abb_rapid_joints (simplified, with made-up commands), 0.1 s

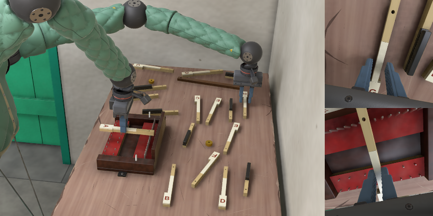R joints 139 6 -137 120 -49 41 74, 582 56 89, -1 0 -100, -1 -100 0, 11. L joints 98 37 -110 59 -76 80 -72, 1008 415 27, 0 -1 -100, -100 1 0, 24. Torso joints 544. Base. Camera 892 -1284 1024, -11 84 -53, 99 13 1
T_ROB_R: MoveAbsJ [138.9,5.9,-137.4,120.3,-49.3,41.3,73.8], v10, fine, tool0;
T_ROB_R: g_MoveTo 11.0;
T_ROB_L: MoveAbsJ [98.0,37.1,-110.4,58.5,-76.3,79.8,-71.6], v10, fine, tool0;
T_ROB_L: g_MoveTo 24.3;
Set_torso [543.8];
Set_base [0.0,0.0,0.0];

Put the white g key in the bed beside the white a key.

T_ROB_R: MoveAbsJ [137.2,6.6,-136.7,120.5,-52.5,41.6,76.4], v80, fine, tool0;
T_ROB_R: g_MoveTo 6.5;
T_ROB_L: MoveAbsJ [97.9,37.0,-111.1,58.8,-76.5,78.9,-71.4], v40, fine, tool0;
